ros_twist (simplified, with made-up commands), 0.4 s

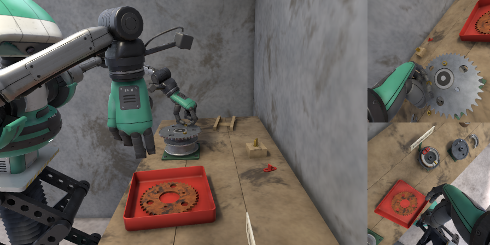R 450 -310 1059, 0 65 -76, -1 -76 -65, 39, tips 16 19 124, 24 74 125, 6 73 125, -10 40 66, -22 39 60. L 569 145 912, 0 1 -100, -85 53 1, 1, tips 17 -35 106, 18 -59 109, 6 -44 64, -10 -41 56, -22 -41 52. Base. Camera 496 -802 1249, 6 95 -32, 99 -9 -7

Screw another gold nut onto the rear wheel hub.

right_twist: {linear: {x: 0.000, y: 0.000, z: 0.000}, angular: {x: 0.00, y: 0.00, z: 0.00}}
right_gripper: {position: 0.039}
right_thumb: {thumb_x: 0.000, thumb_y: 0.000, thumb_z: 0.000}
right_index: {index_x: 0.000, index_y: 0.000, index_z: 0.000}
right_middle: {middle_x: 0.000, middle_y: 0.000, middle_z: 0.000}
right_ring: {ring_x: 0.000, ring_y: 0.000, ring_z: 0.000}
right_little: {little_x: 0.000, little_y: 0.000, little_z: 0.000}
left_twist: {linear: {x: 0.003, y: -0.005, z: 0.002}, angular: {x: 0.00, y: 0.00, z: -1.56}}
left_gripper: {position: 0.000}
left_thumb: {thumb_x: 0.000, thumb_y: 0.000, thumb_z: 0.000}
left_index: {index_x: 0.001, index_y: 0.001, index_z: -0.002}
left_middle: {middle_x: 0.000, middle_y: 0.000, middle_z: 0.000}
left_ring: {ring_x: -0.002, ring_y: -0.004, ring_z: -0.003}
left_little: {little_x: -0.001, little_y: -0.002, little_z: -0.002}
cmd_vel: {linear: {x: 0.000, y: 0.000}, angular: {z: 0.000}}
